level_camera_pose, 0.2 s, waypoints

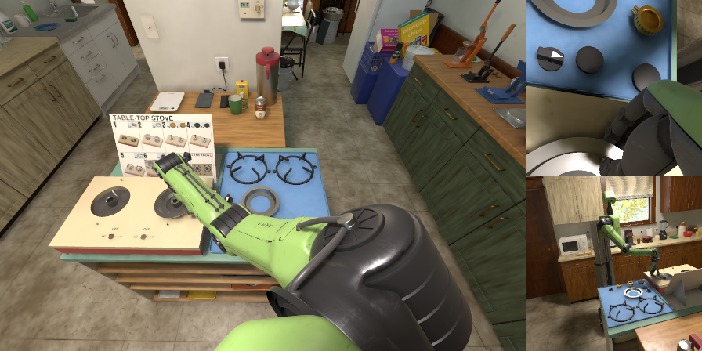R -272 685 431, -47 86 19, 76 51 -41, 5, tips 15 36 124, 24 55 124, 7 56 124, -10 43 56. Base. Head -45 50. Camera 1632, 0 77 64, 100 0 0
R432671358453586519576551459005t500500500i500500500m500500500r500500500 B500500500 E500500

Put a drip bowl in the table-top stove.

R432670358453586520576551458033t500489500i499519501m500515501r500498508
